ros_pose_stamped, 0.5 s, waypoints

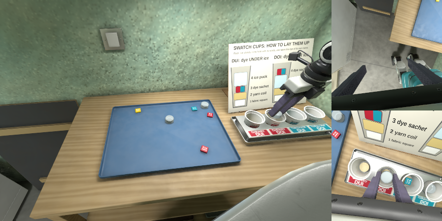R 314 -627 86, 16 -4 -99, -21 -98 0, 36. L 342 278 426, 0 0 -100, 0 -100 0, 128. Base. Head -28 43. Camera 143 -39 491, 65 -34 -68, -47 -88 0
right_pose: {position: {x: 0.3140, y: -0.6273, z: 0.0857}, orientation: {x: 0.991, y: -0.106, z: 0.083, w: 0.011}}
right_gripper: {position: 0.0357}
left_pose: {position: {x: 0.3416, y: 0.2784, z: 0.4259}, orientation: {x: 1.000, y: 0.001, z: 0.001, w: 0.000}}
left_gripper: {position: 0.1280}
base: {forward: 0.0000, left: 0.0000, turn_left: 0.000}
head: {pan: -0.489, tilt: 0.751}

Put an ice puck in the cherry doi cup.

right_pose: {position: {x: 0.3143, y: -0.6271, z: 0.0855}, orientation: {x: 0.991, y: -0.106, z: 0.083, w: 0.011}}
right_gripper: {position: 0.0507}
left_pose: {position: {x: 0.3416, y: 0.2785, z: 0.4259}, orientation: {x: 1.000, y: 0.001, z: 0.001, w: 0.000}}
head: {pan: -0.488, tilt: 0.751}
